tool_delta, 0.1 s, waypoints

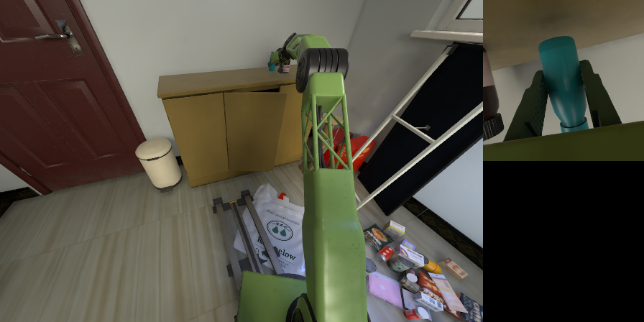R 201 242 1217, -29 50 81, -94 0 -34, 38. Base. Head 8 42. Camera 1096, 0 67 74, 100 0 0

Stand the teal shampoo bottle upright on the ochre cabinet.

R502500501500500500488 B500500500
